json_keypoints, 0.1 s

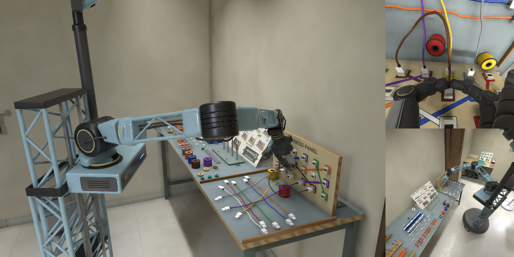R 847 307 126, 33 21 -92, -44 90 4, 2, tips 0 -15 159, 30 125 157, 0 10 161, -30 122 159. Base. Camera 555 -997 719, -12 95 -29, 99 11 -4
{"arm": {"points": [807.6, 282.5, 236.5, 851.5, 297.3, 125.3, 841.8, 317.0, 126.2], "thumb": [0.0, -15.3, 158.6], "index": [30.3, 125.1, 156.7], "middle": [0.0, 10.0, 160.9], "ring": [-30.3, 122.1, 159.4]}, "base": [0.0, 0.0, 0.000]}

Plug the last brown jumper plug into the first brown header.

{"arm": {"points": [815.9, 287.4, 236.6, 859.6, 302.8, 125.4, 850.6, 321.2, 126.3], "thumb": [0.0, -1.3, 149.0], "index": [30.3, 121.1, 160.2], "middle": [0.0, -12.5, 144.8], "ring": [-30.3, 121.1, 159.9]}}
